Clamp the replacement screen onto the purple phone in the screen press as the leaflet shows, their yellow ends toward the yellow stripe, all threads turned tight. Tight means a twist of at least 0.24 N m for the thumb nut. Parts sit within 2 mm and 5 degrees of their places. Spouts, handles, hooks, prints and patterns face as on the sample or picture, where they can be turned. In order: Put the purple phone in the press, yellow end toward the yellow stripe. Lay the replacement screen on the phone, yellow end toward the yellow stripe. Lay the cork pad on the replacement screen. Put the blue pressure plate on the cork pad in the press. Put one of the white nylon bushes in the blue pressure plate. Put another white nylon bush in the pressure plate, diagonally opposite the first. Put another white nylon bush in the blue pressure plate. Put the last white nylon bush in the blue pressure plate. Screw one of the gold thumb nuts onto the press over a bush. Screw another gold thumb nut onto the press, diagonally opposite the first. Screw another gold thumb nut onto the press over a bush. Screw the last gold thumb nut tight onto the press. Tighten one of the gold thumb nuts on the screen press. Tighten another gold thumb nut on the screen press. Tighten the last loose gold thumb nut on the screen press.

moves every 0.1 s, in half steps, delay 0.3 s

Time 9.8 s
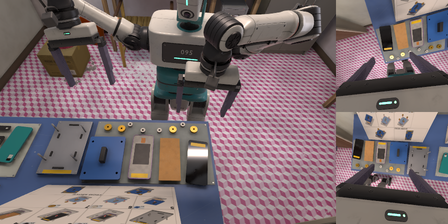C553 R439606356515594470401517504128e399574437 L528616337500600500400500510128e593562373

R468486484465486489500e472582526
R477486480464482491500e476584514
R488484477461480492500e480586503
R500482472460478494500e484590488
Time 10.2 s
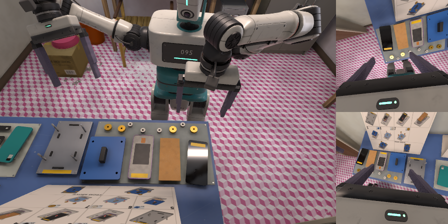C553 R430602354525583450403524491128e392588446 L528616337500600500400500510128e593562373

R514478467457474494500e491590472
R527476465460476494500e493584459
R532480476478486486500e499568453
R527492497509500471500e502544451
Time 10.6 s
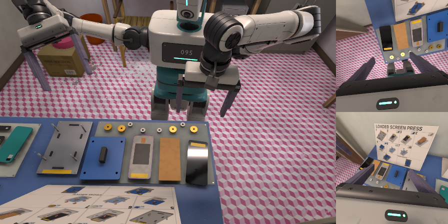C553 R427599349539563433408525469128e387607447 L528616337500600500400500510128e593562373

R517506514537512459500e504524456
R515512522552518456500e505512455
R519512524555518460500e507506451
R521508523556518465500e508500449
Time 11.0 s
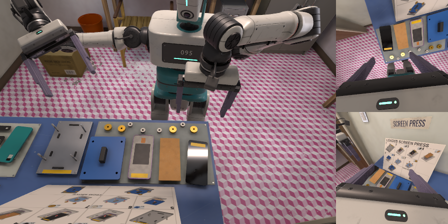C553 R433595344553548430415531457128e387622437 L528616337500600500400500510128e593563373

R524508523555520471500e509488448
R528512516553516479500
R537522500549508491500
R546534484540500502500e520480436
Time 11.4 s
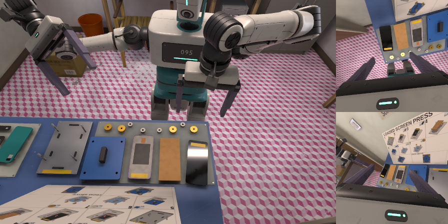C553 R437597349560556443427567488128e388623427 L528616337500600500400500510128e593562373

R553542470528492511500e521480443
R554548466519484515500e523478442
R554550466514480519500e526480441
R550550468512482523500e528474449 Le500500500
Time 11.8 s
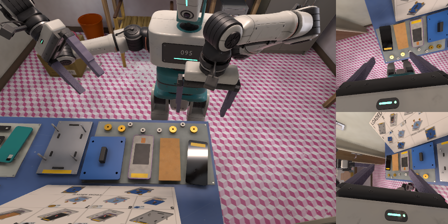C553 R445602350562569461432571518128e391620414 L528616337500600500400500510128e593562373

R547548474510482524500e526472457
R541546477510484524500e530470459
R534544480509486525500e528468463 Le500504500
R528542483508488527500e528470467
